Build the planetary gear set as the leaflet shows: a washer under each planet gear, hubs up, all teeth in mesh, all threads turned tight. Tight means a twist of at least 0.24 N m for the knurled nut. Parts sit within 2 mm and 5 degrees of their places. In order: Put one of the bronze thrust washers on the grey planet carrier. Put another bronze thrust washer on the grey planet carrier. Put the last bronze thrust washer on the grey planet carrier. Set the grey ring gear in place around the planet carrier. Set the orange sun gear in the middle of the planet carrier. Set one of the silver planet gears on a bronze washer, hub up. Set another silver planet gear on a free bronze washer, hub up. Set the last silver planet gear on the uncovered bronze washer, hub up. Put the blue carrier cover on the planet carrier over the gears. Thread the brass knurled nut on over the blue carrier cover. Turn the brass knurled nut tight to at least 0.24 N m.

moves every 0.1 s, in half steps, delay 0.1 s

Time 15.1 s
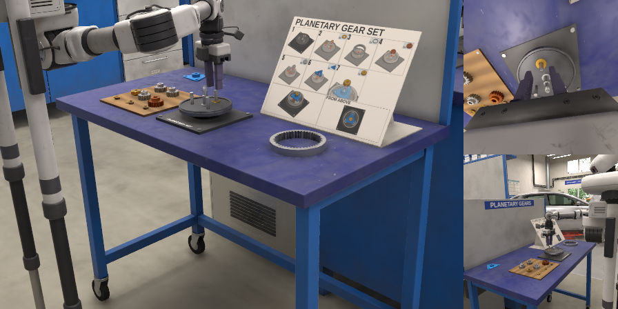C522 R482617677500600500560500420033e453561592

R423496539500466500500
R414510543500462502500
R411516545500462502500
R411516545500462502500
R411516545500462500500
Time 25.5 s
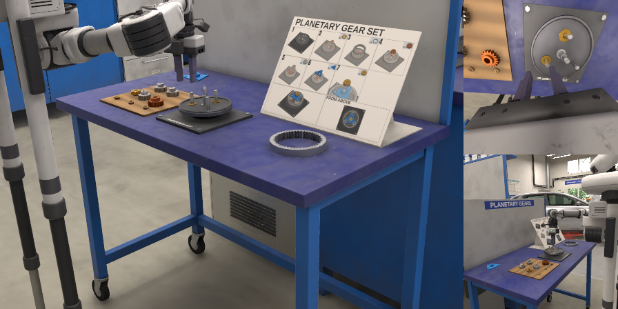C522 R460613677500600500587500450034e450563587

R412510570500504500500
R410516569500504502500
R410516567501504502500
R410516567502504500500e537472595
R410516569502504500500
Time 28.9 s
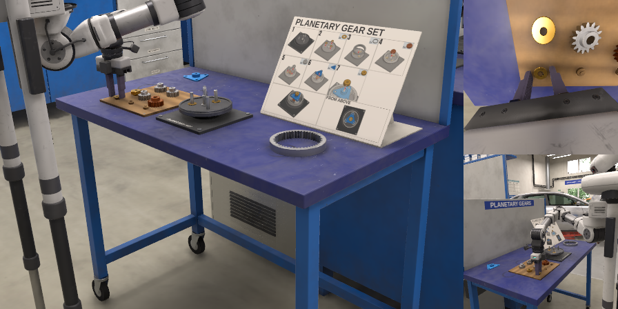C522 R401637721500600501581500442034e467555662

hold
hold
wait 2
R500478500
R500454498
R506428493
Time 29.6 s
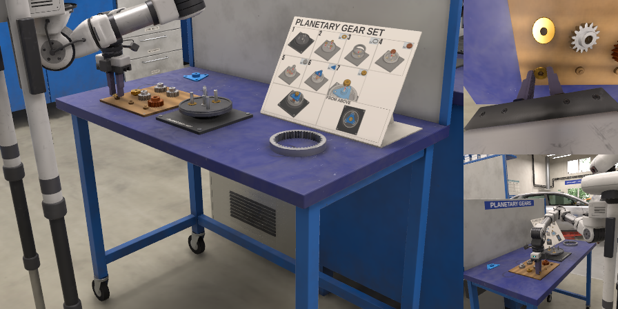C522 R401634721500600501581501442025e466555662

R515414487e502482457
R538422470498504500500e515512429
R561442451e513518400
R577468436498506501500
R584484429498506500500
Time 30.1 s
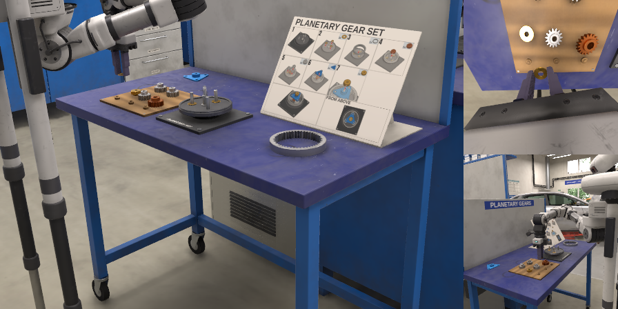C522 R409617715500600501580501441025e468553647

R587496428498506500500
R587498428498504500500e478522374
R587498428498504500500e465508377
R584496429500506498500e457506385
R584496429500506498500
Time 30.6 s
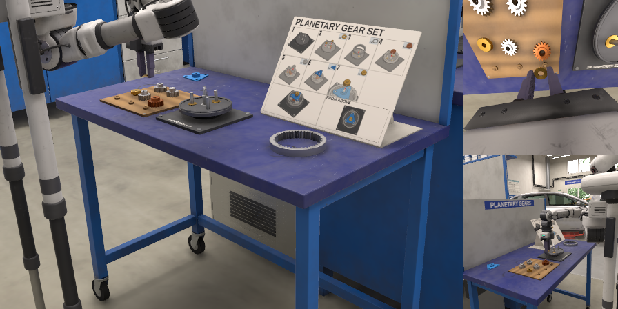C522 R433615696499600500577501437025e464557614

R586496430498506500500
R586496430498506500500
R586496430498506500500
R586496430
R586498430500504500500
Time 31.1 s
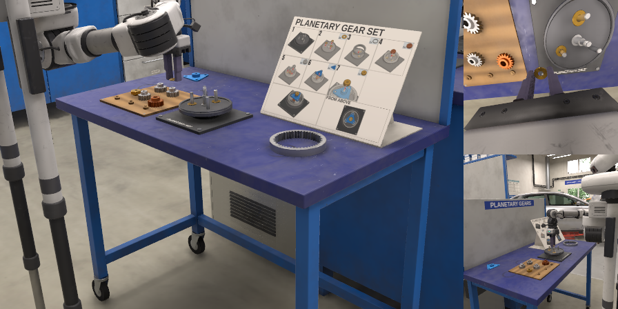C522 R453614680499600500574501433025e453563590

R584498429500506500500
R582498431499506498500
R569510444499504498500
R551524459
R528534478500502500500
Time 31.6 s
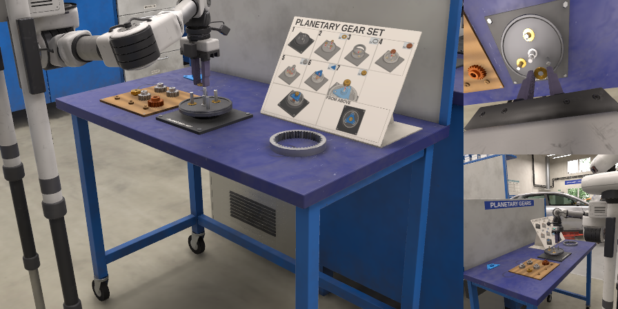C522 R475615662500600500572501430025e444568579

R511536490
R502524499
R500510500
hold
hold
hold
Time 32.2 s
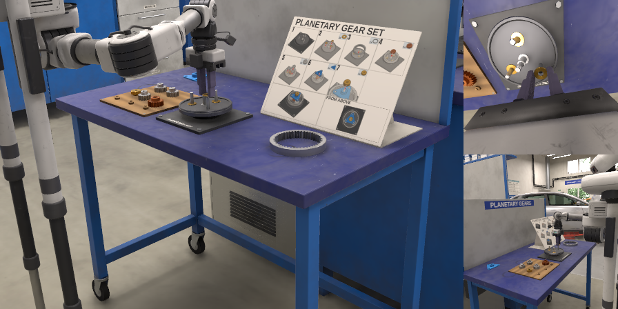C522 R477620660500600501571501430025e443572577

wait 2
R500502502
R500508502498500500500
R500512502
R500512500
R500510500
R498512500
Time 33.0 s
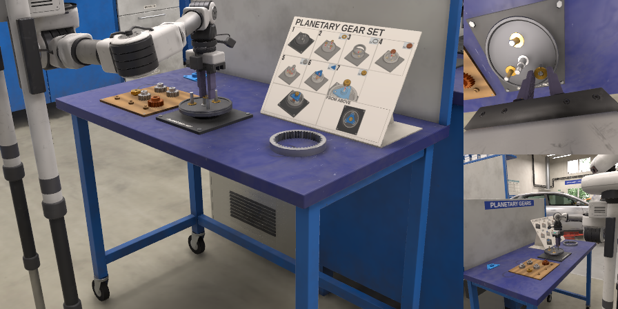C522 R477622660500600500571500430025e443572578

R498512500
R500512500
R500512500
R500512500
R500510500
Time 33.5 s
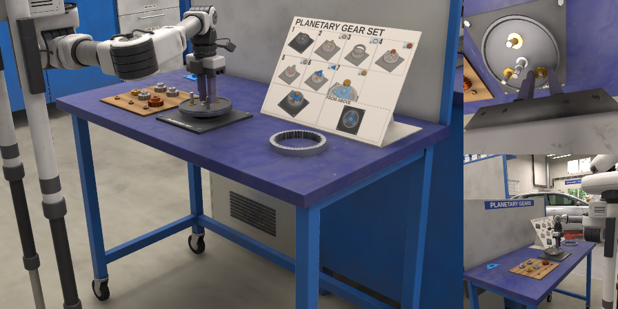C522 R477625660500600500571500430025e443574577

R500510500
R500510500
R500512500
R500512500
R500512500
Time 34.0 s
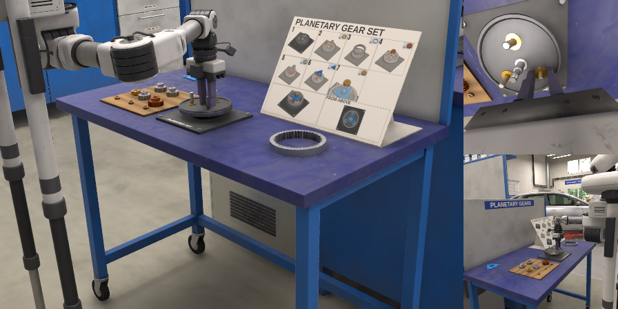C522 R477628660500600500571500430025e443575577

R500510500
R498510500
R498508500
hold
R500504500
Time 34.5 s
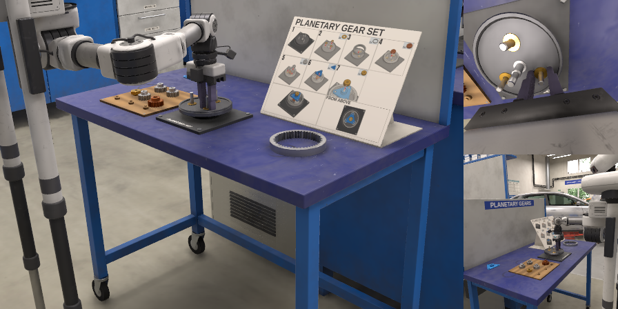C522 R477630660500600500571500430025e443576577

hold
hold
R500502500
R500500500500500500510
R500500500500500500509
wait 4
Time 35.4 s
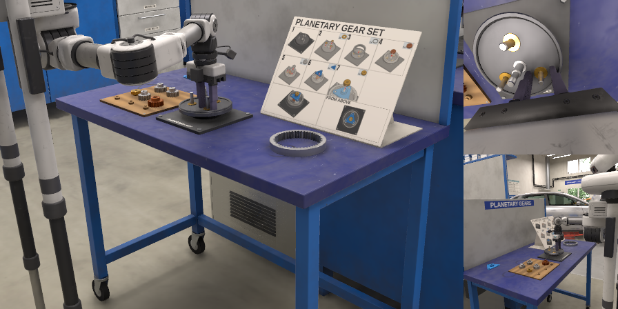C522 R477630660500600500571500430035e443576577

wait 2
R500478500
R500454500
R502424499
R508412492500502500540
R532434469500514500540
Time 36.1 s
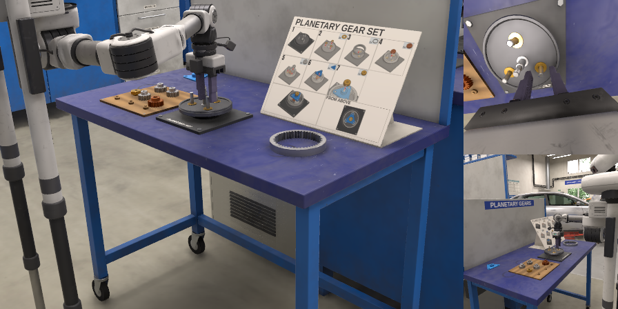C522 R477622660500600500571500430034e443572577

R556472443500526500540
R575502427500532500540
R578514424500534500532
R580516422500534500500
R580516420500534500500
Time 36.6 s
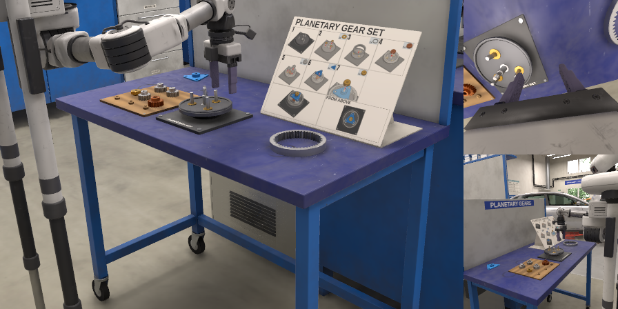C522 R491615647500600500555500416078e439569574

R580518420498534500500
R580518422499534498500
R580518422499534498500
R580516422499534498500
R580516422500534498500
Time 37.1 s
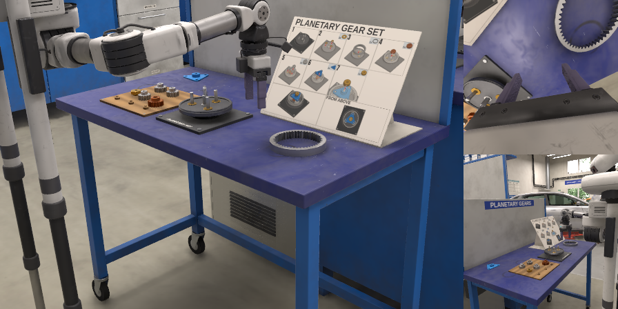C522 R512619627499600500528500404081e440570575

R580516422500534498500
R577520428499532498500
R568526436498530500500
R545534457498520500500
R523536479
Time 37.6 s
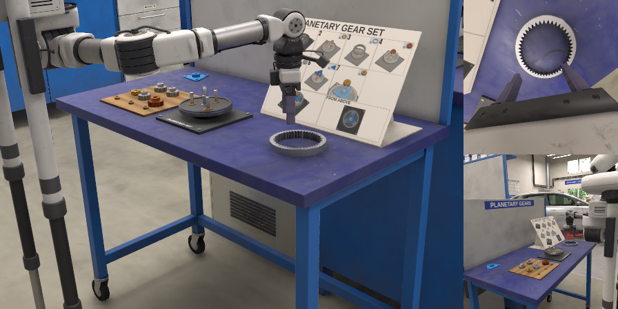C522 R531624608499600500499500400081e446572581

R507526496
hold
hold
hold
hold
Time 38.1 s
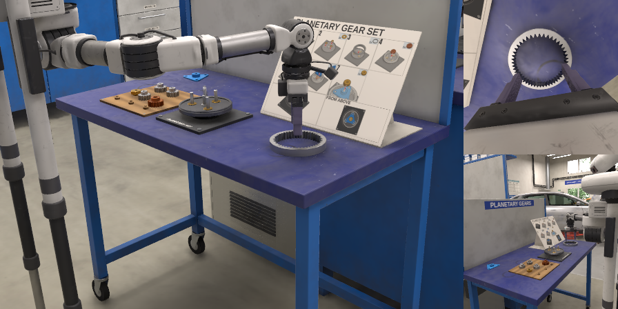C522 R534629606500600500495500400081e448575582

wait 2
R504518501500494500500
R506534499500490500500
R506546501
R504542501
R500534500
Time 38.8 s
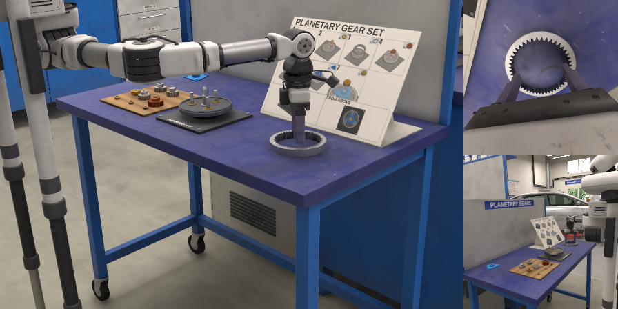C522 R535636606499600500500500400081e448577582

R500522500500500498520
R500512500
hold
hold
hold
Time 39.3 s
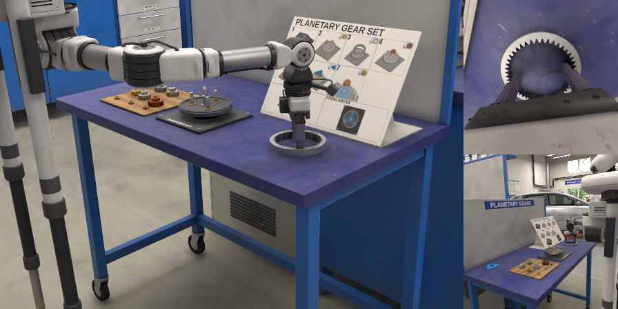C522 R535640606500600500500500400091e448580582

hold
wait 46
R500478500
R500454500
R500418500
R497398503
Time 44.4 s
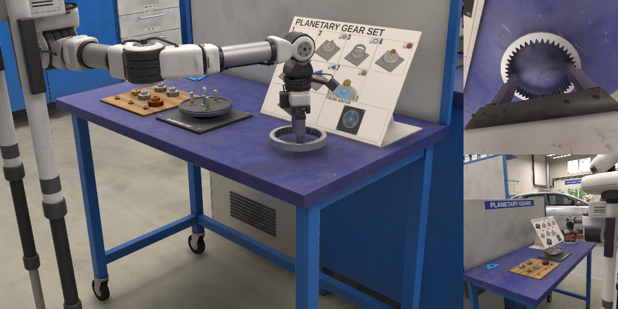C522 R535635606500600500500500400096e448578582

R486390515500496500500
R472400532500492500500
R450428554500484500500
R434458571500476500500
R426484579500472502500
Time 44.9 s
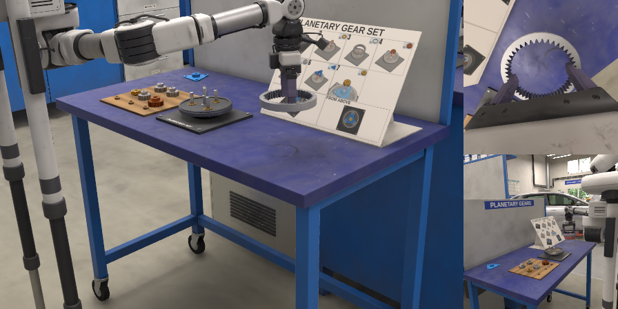C522 R528613614500600500508500400096e446566581

R425492583500472502500
R423496585502472500500
R423496585502472500500e488504489
R423496585502472500500e495506495
R425496585500472502500e502504500
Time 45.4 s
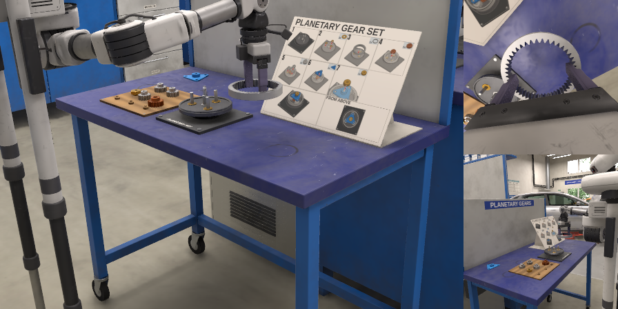C522 R510611632500600500530500404096e441566576

R423496585500472502500
R422496586500472500500
R422496586502472500500
R425496585502474500500
R425496583501474502500
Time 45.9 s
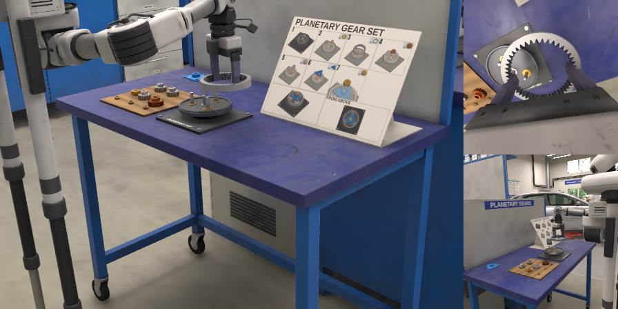C522 R489611655500600500554500416096e443566578

R430500578500474502500
R447514559500480500500
R467534535502488500500
R486548515
R497554505
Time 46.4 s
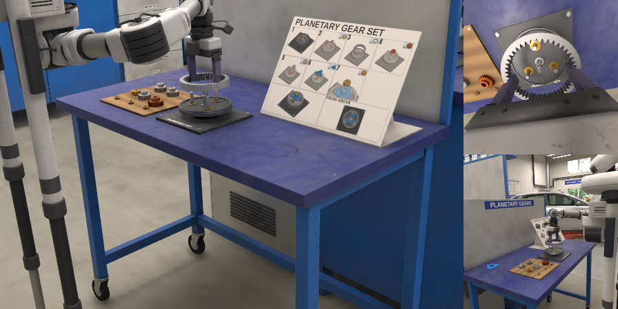C522 R475614670500600500567499426096e449566584

R500550502
R500540500
R500520498
R499504498
R500496500
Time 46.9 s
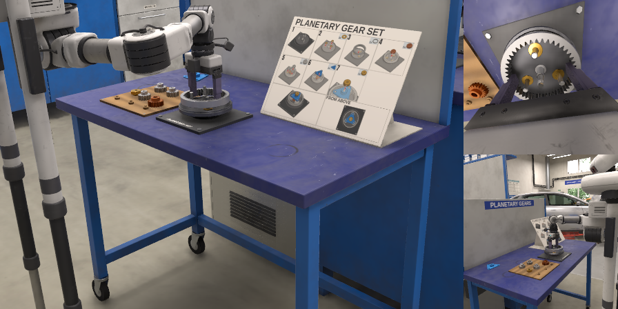C522 R475626670500600500567500426096e449572584

hold
hold
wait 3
R498498500
R498502500
R498506500
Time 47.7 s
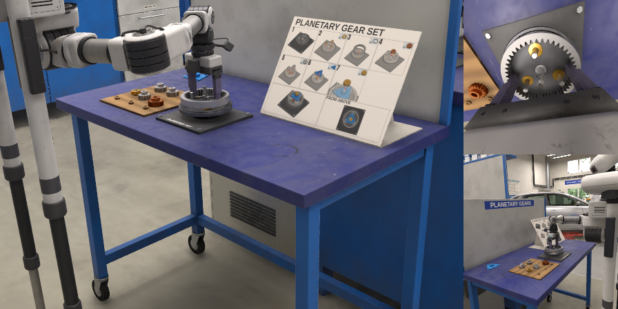C522 R475627670500600500567500426096e449573584

R500508500
R500508500
R500508500
R498504500
R498502500
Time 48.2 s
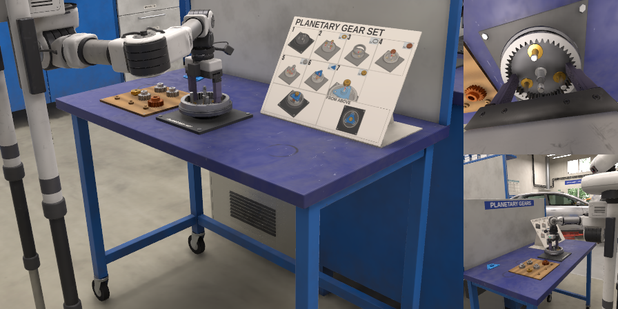C522 R475629670500600500567500426096e449574584

hold
hold
hold
R500500500500500500492
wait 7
R500480500
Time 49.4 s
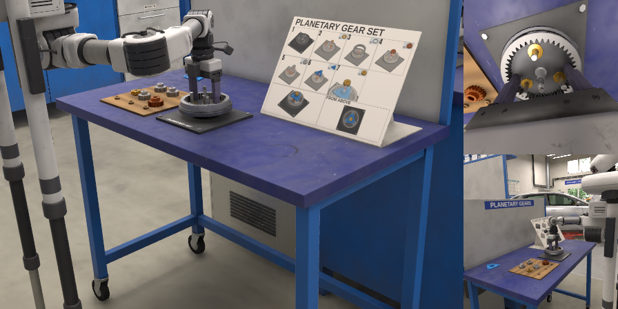C522 R475629670500600500567500426088e449574584

R498458500
R498432501
R492422506500500500460
R469438526500500500460
R442466546500500502460
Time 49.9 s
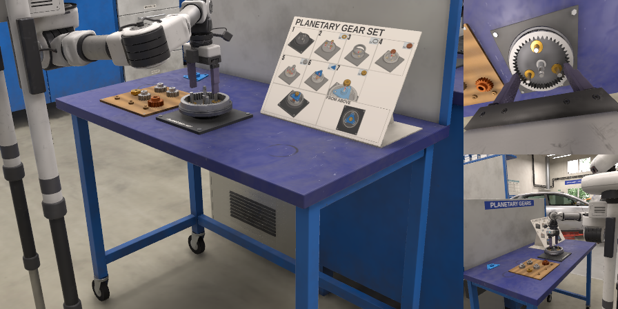C522 R474617671500600500567500426088e449568584

R425494558
R420508561500500500460
R418514561
R417514563
R417516563
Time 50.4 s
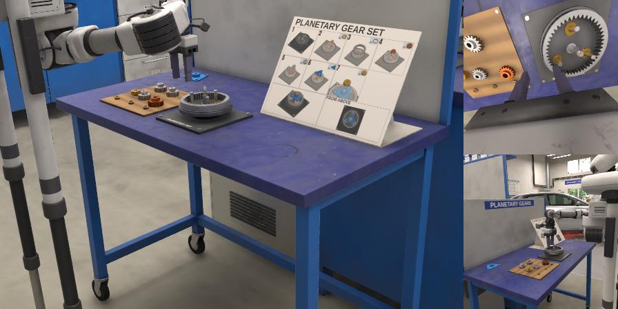C522 R456615684501600500567499426048e456563594

R420518561
R428526555
R438534547
R461540528
R483536512
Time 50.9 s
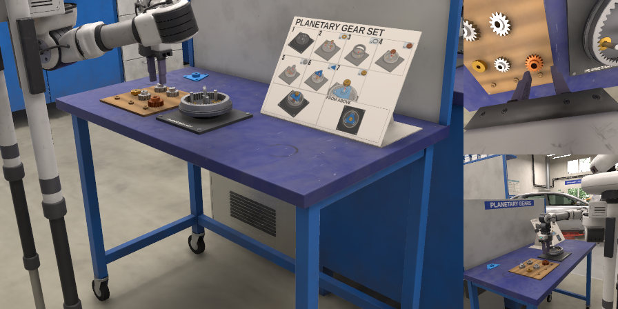C522 R437621698501600499567499426040e465561613

R497522503
R500508500
hold
R500500500
hold
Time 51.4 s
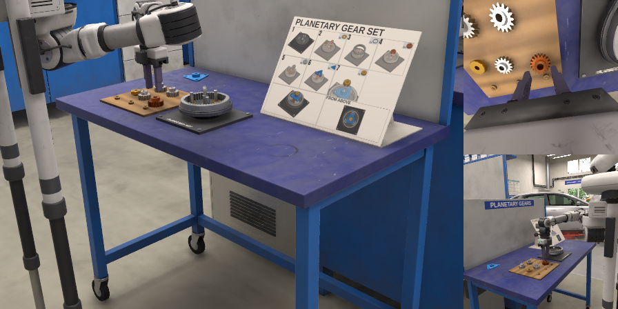C522 R435626700500600500567500426040e466563615

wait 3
R500514500
R502528500
R502534500500498500500
R500530500
R498524500
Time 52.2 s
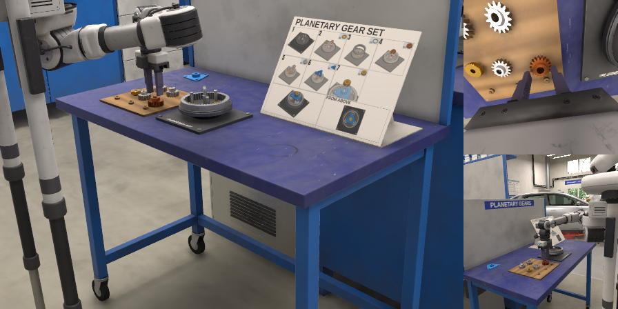C522 R435630700500600500567500426040e466565616

R500516500
R500508500
hold
R500500500
R502500500500500500474
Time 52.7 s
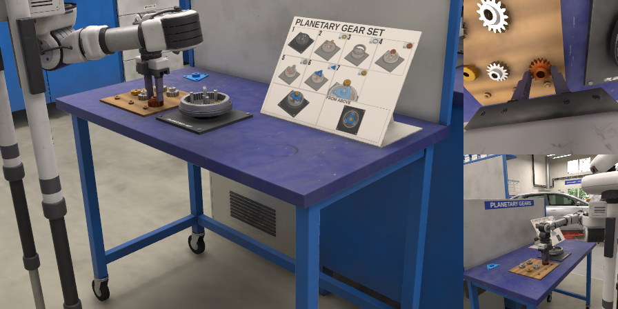C522 R435634700500600500568500426040e467567616

hold
R500500500
hold
hold
hold
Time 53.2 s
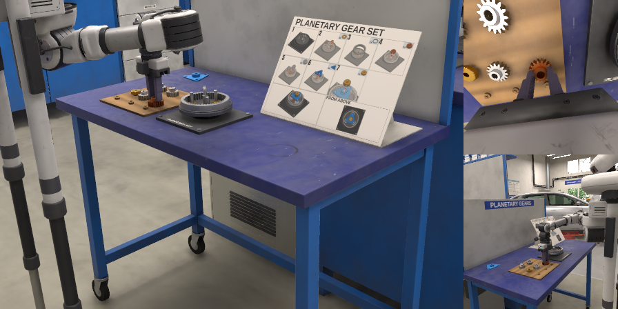C522 R435634700500600500568500426026e467567616

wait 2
R500482500
R500458500
R502430500
R505414497
R523412483
R540420468
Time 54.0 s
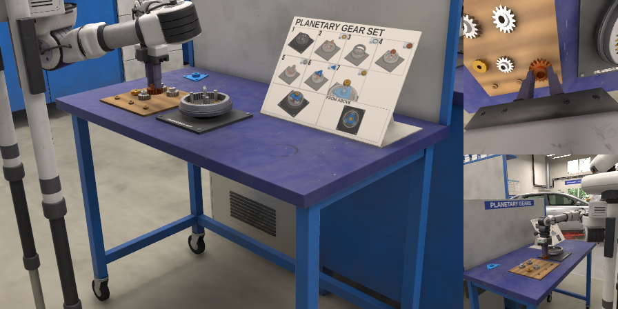C522 R436621700500600500568500426026e465561615

R560444453500498502500
R573468443
R583486437500498500500
R583490437
R583492437500498498500
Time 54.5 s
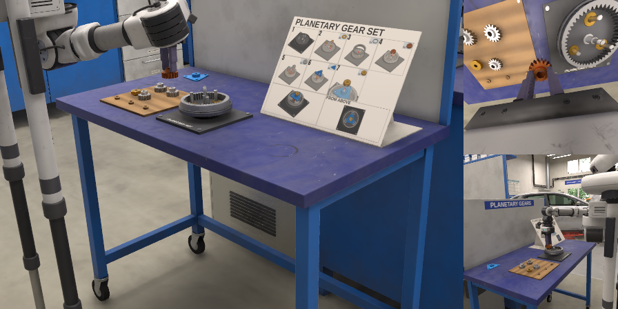C522 R451609688499600500569501427026e458561599

R583492437498496500500
R580494439e472508461
R572496447
R550508462
R525520479500498498500
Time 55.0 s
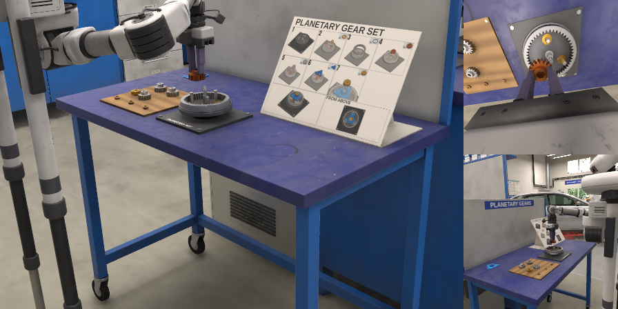C522 R472607673499600500570501429026e451565587

R510518494
R502508499
R500500500
hold
hold
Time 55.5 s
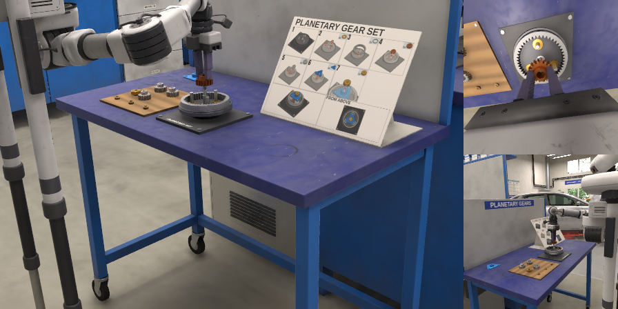C522 R475610670500600500571500429026e450567585

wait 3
R500502500500508500500
R500506500500514500500
R500516500500512500500
R500524500
R500530500
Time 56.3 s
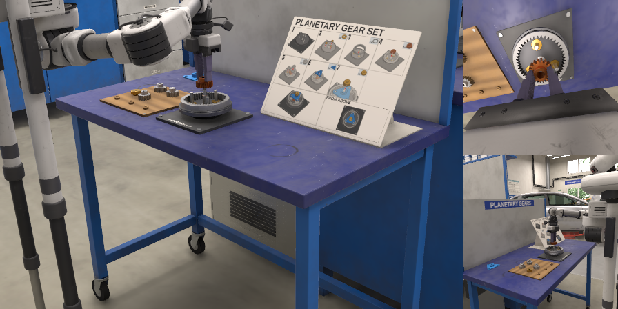C522 R475613670500600500565500424026e450567585

R500528500
R498522500
R500516500
R500518500
R500522500
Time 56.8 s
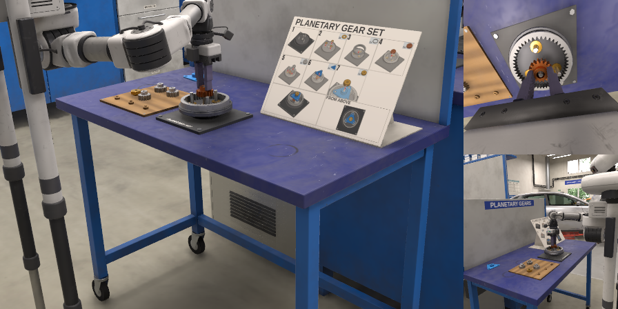C522 R475619670500600500565500424026e450571584

R500526500
R500524500
R500520500
R500514500
hold
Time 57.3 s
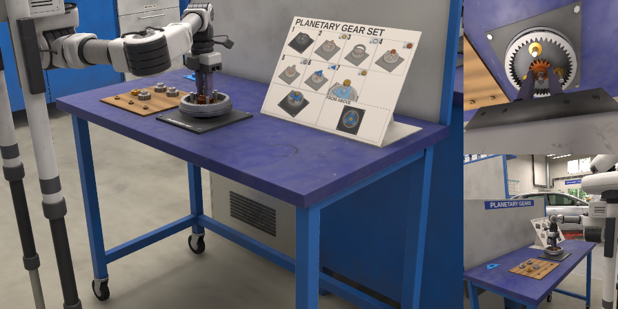C522 R475625670500600500565500424026e450574584

hold
R500504500500502502510
R500504500500502502509
hold
hold
hold
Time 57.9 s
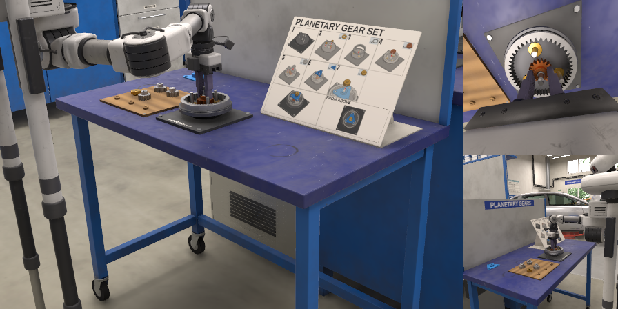C522 R475625670500600500565500424026e450574584

hold
hold
hold
R500478500
R497454503
R492434519
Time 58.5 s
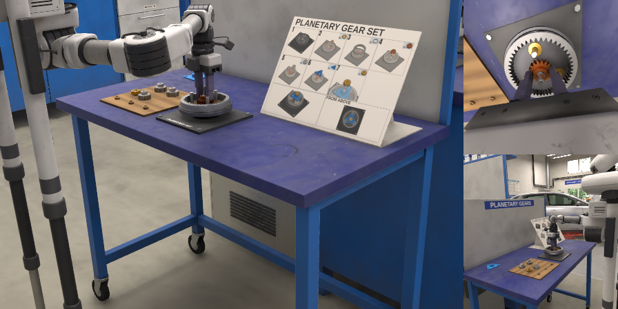C522 R475625670499600500565501424035e450573584

R481434539
R466462566
R455496588
R450514599
R450516601
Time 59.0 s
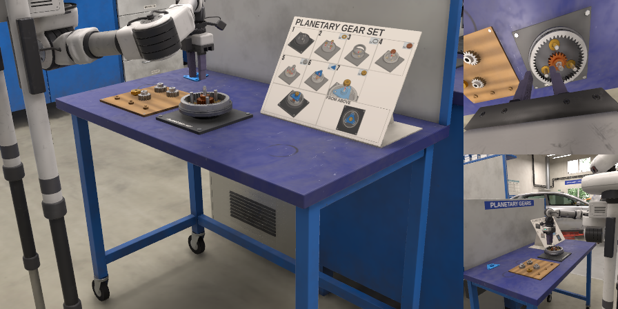C522 R469613682500600500565500424035e456566594

R448516599
R448514599
R448514601
R450516601
R451520595
